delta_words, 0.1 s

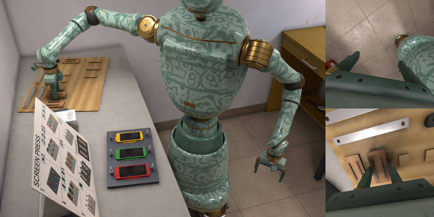R -525 911 1299, -1 100 0, -2 0 100, 43. L 514 1217 1037, 0 100 -1, -87 0 49, 110. Base. Camera 1744, 0 61 79, 100 0 0

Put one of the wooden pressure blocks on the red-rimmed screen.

R up 8 near 1 close 4 L right 0 B500500500
